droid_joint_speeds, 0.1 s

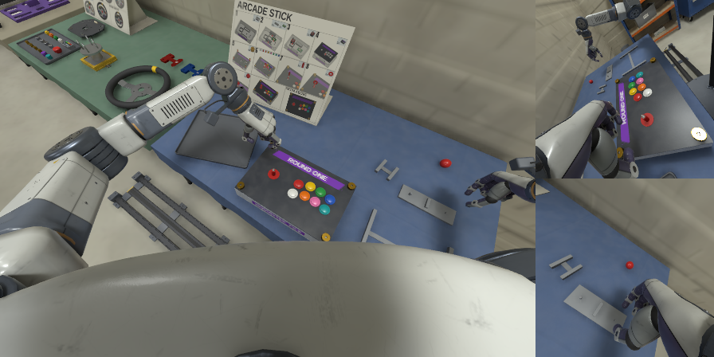R joints -27 39 54 107 51 -87 12, 301 -600 124, -10 23 -97, 80 -56 -21, 18, tips 16 24 123, 16 70 124, 6 44 73, -10 40 65, -21 39 58. L joints 63 24 -69 87 95 -76 -56, 495 -2 157, 0 1 -100, 35 94 1, 28, tips 16 -17 107, 16 -77 108, 7 -43 74, -10 -40 66, -21 -39 59. Torso joints 696. Base. Head -3 62. Camera 115 -3 648, 47 -2 -88, -5 -100 0

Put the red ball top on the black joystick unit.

[0.75, 0.52, -0.71, -1.10, -0.08, 0.06, 0.40, 0.80, -0.007, -0.194, 0.029, -0.023, 0.212, 0.038, 0.002, -0.001, 0.029, -0.005, -0.001, 0.023, 0.004, -0.002, 0.014, -0.04, 0.30, 0.12, 0.11, -0.37, 0.42, 0.97, 0.71, 0.000, 0.000, 0.000, 0.000, 0.000, 0.000, 0.000, 0.000, 0.000, 0.000, 0.000, 0.000, 0.000, 0.000, 0.000, 0.000, 0.000, 0.000, 0.00, 0.00, 0.00]
